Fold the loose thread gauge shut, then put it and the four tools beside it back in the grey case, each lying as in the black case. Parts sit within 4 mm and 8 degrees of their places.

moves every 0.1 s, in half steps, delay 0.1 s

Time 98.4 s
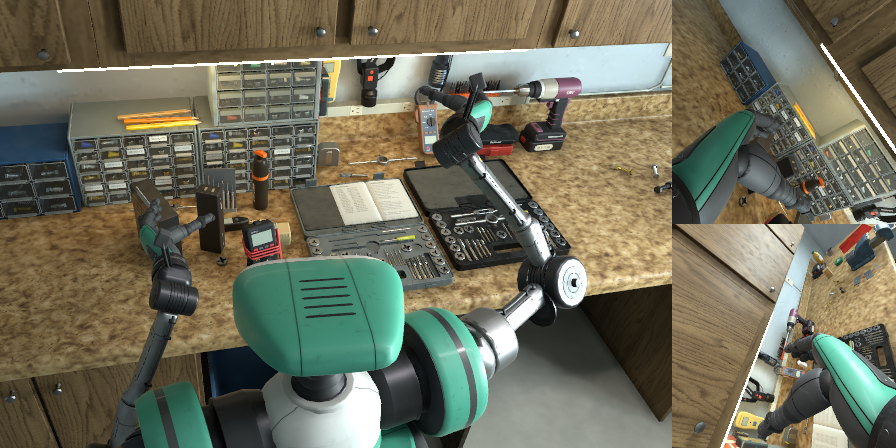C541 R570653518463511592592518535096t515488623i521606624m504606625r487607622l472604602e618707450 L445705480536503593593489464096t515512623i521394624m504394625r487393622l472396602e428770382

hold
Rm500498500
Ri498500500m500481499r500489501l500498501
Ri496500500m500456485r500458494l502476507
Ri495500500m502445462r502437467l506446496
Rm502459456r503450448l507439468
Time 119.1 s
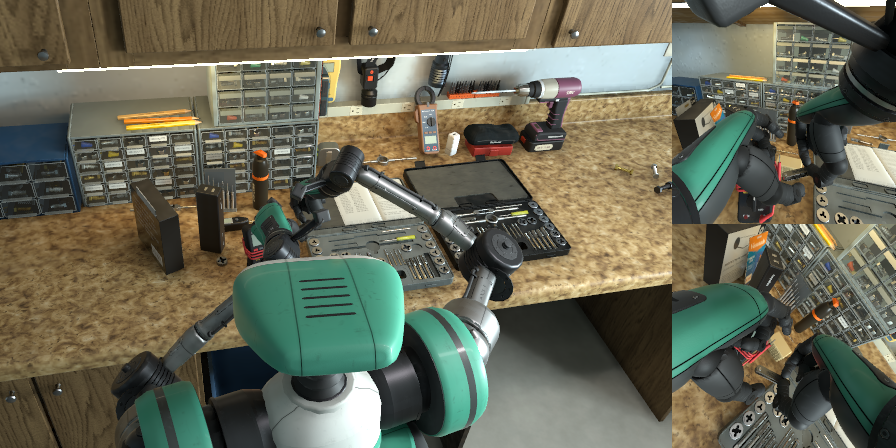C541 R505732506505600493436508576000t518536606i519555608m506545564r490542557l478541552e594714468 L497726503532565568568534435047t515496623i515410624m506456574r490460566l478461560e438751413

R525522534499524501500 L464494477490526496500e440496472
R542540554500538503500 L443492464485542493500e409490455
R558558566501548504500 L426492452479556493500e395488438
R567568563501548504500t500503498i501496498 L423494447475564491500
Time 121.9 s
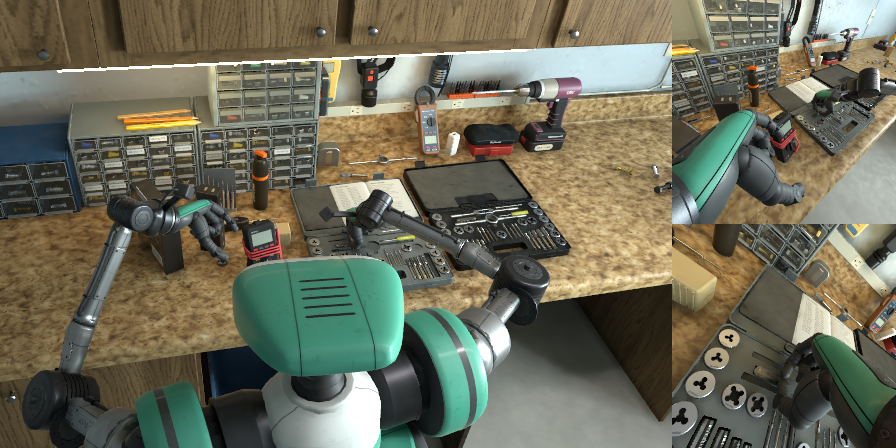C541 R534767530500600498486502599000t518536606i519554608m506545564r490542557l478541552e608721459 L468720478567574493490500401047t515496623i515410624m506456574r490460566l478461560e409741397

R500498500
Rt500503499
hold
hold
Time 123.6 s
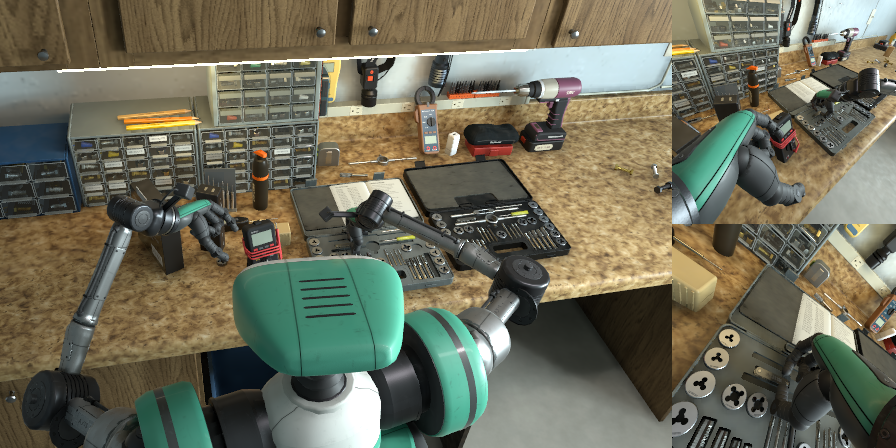C541 R534766530500600498486502599006t517531606i518561608m506544568r490541559l478541554e608721459 L468720478567574493490500401047t515496623i515410624m506456574r490460566l478461560e409741397

R499468499m500500505r500500502l500500503
R500464497m500499503r500500502
R500476497m500500502r500500502l500500502
Rm500500502
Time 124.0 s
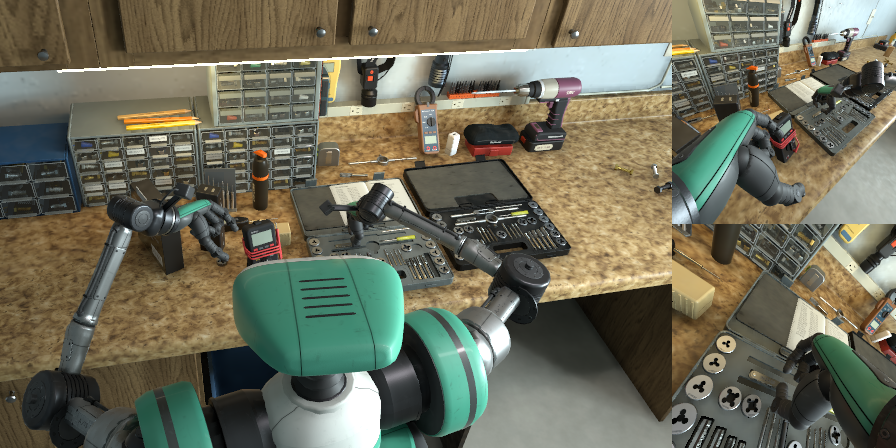C541 R534760530500600498486502599005t517532607i518562608m506543573r490541562l478541557e608720459 L468720478567574493490500401047t515496623i515410624m506456574r490460566l478461560e409741397

Rr500500502
Rr500500502l501499501
hold
R503494503499498504500r500500502 L499504501500498500500
R506486509498496510500r500499501l501499501 L497510506497494500500
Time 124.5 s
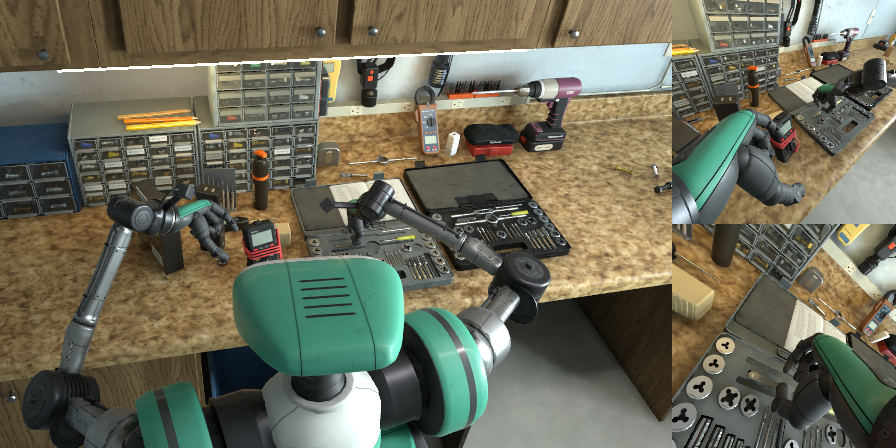C541 R534760530500600498485502599005t517532607i518562608m506543574r490541565l478540559e608720459 L468720478567574493490500401047t515496623i515410624m506456574r490460566l478461560e409741397

R521466516495492524500 L496530518494484500500
R539444520491484542500 L491552534490472498500
R565422521486480558500 L487576546489462497500
R580410517485476568500 L485590556486458497500
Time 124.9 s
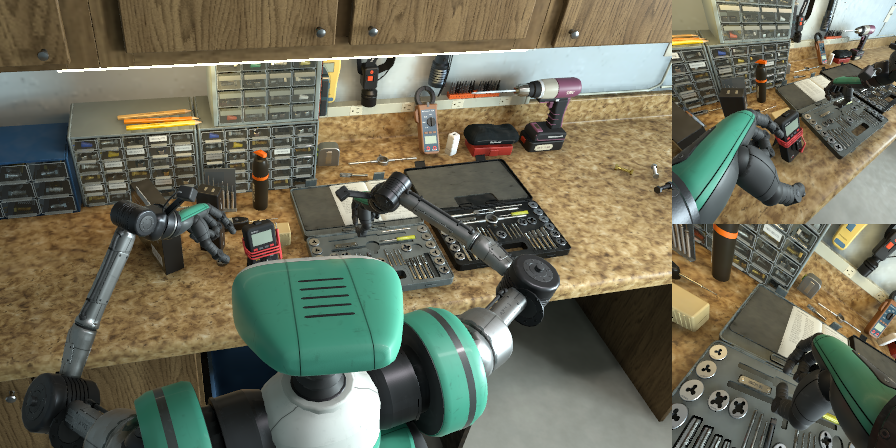C541 R538752533481598492477503597005t517532607i518562608m506543574r490540566l479539559e615717453 L466727483568573499503495400047t515496623i515410624m506456574r490460566l478461560e409744395

R587416518484478566500 L484600561486454494500
R587432524484480561500 L484602561485450493500
R569458522487484544500 L485598556486450491500
R545478515491490528500 L488584551487456493500
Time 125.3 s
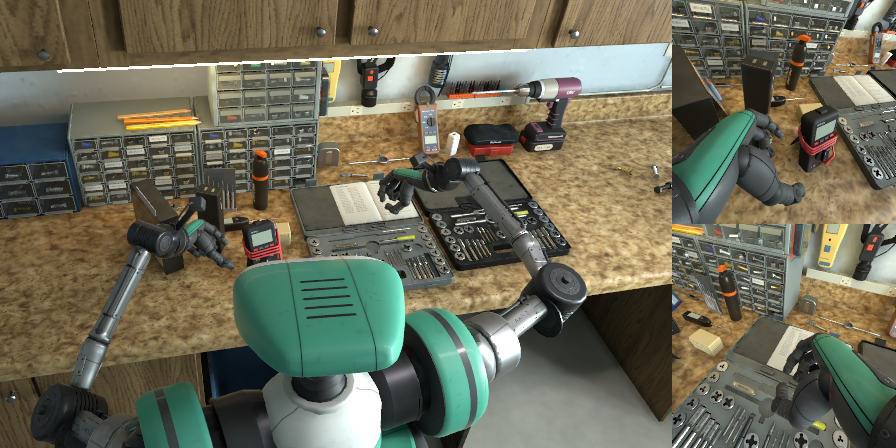C541 R555736537443578476461500592005t517532607i518562608m506543574r490540566l479539559e619715448 L463749497569571515538482409047t515496623i515410624m506456574r490460566l478461560e413750395

R520492506496494513500 L494560537493468496500
L497536520496480499500
L497514508
hold
